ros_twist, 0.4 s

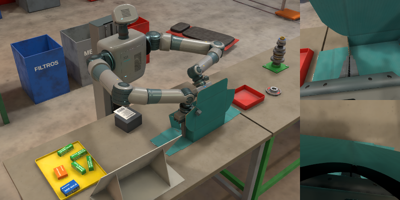R 655 -98 18, 1 0 -100, -12 -99 0, 2. L 660 161 49, 67 -6 -74, -9 -100 0, 3. Base. Camera 1544 -1246 1266, -58 57 -57, 71 71 -1

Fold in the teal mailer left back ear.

right_twist: {linear: {x: 0.000, y: -0.001, z: 0.000}, angular: {x: 0.00, y: 0.00, z: 0.00}}
right_gripper: {position: 0.000}
left_twist: {linear: {x: 0.016, y: -0.001, z: -0.042}, angular: {x: 0.03, y: 0.40, z: -0.01}}
left_gripper: {position: 0.000}
cmd_vel: {linear: {x: 0.000, y: 0.000}, angular: {z: 0.000}}
